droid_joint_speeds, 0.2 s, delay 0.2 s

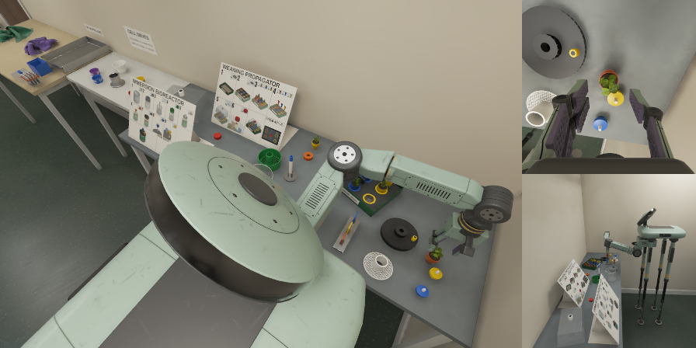R joints -4 107 86 92 73 93 79, 609 -370 911, 0 0 -100, 19 -98 0, 56. Torso joints 604. Base. Camera 17 -138 1736, 49 39 -78, 57 -82 -5

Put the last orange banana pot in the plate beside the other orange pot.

[-0.02, -0.12, 0.12, 0.09, 0.12, -0.13, -0.04, 0.53, 0.000, 0.000, 0.000, 0.00]
